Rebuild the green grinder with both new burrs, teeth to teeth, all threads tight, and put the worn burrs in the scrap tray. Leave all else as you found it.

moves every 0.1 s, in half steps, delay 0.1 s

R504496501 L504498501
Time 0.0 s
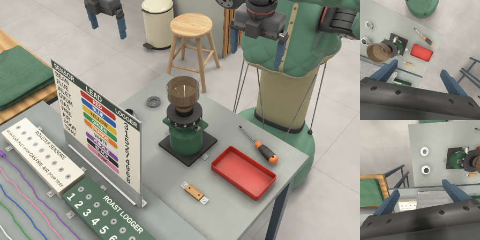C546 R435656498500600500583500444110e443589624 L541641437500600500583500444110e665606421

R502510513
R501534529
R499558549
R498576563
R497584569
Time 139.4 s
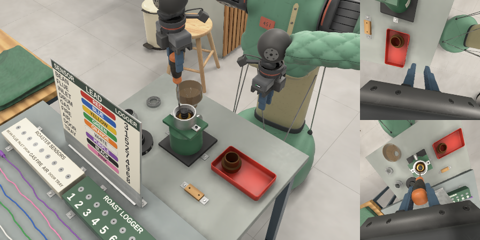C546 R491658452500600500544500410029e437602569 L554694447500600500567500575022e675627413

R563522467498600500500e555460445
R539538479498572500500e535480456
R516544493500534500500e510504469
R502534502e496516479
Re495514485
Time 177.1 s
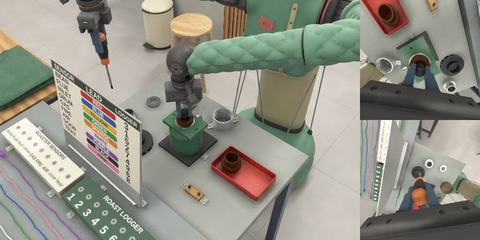C546 R435649467500600499517501599029e418632587 L492708454499600500402499481022e609613421

hold
hold
L506496503500500500511
hold
hold
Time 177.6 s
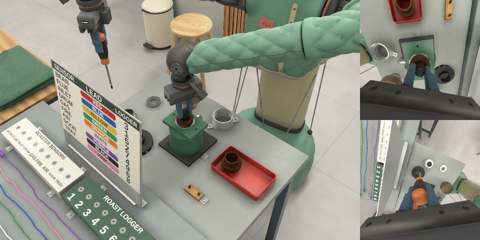C546 R435649467500600499517501599029e418632587 L493708454500600499411499455022e609610423

hold
L502498500500504500500
L502498500500538500500
L502498500500584500500
L502498500500612500500
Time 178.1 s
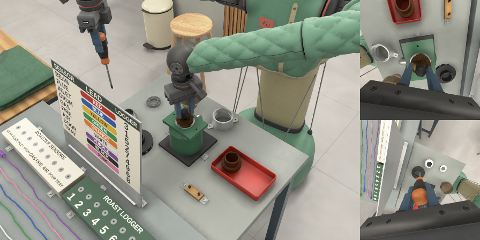C546 R435649467500600499517501599029e418632587 L493708454500600499407500464033e609611423

L502498498500618500500e495558473
L504498501500620500500
L504496503500620500500
L504498503500620500500e494552478
L502498500500618500500
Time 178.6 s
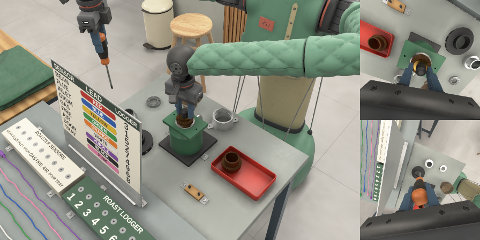C546 R435649467500600499517501599029e418632587 L493708454500600500422500563033e610623416

L502498500500620500500
L502498500500618500500e493548484
L502496500500618500500
L504496501500616500500
L504498501500614500500e494540489
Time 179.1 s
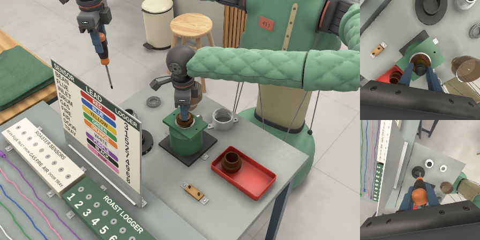C546 R435649467500600499517501599029e418632587 L493708454500600500518500598033e611633412

L502498500500614500500
L502498502500612500500
L504498501500612500500e491538492
L504496501500614500500
L502496500500612500500
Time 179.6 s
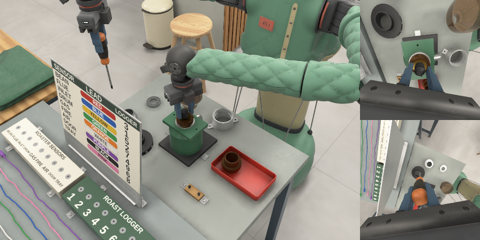C546 R435649467500600499517501599029e418632587 L493708454500600500593500536033e611641409

L502498502500614500500e491532494
L502498500500614500500
L504496501500612500500
L502498500500614500500e493532495
L502498500500612500500
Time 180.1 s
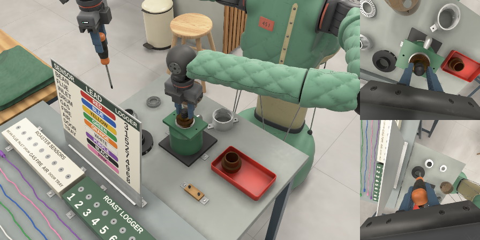C546 R435649467500600499517501599029e418632587 L493708454500600500580500439033e611648408

L502496500500602500466
L504498501500564500500
L504498501500524500500
hold
hold
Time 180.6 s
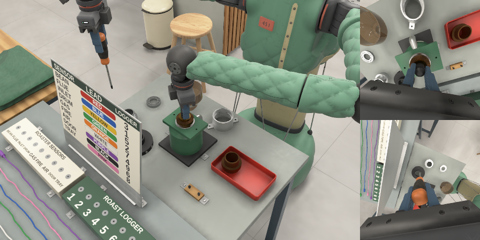C546 R435649467500600499517501599029e418632587 L493708454500600500523500403023e610652407

hold
L502496498500488500500
L502496498500450500500e493494503
L502496498500410500500
L502496498500388500500
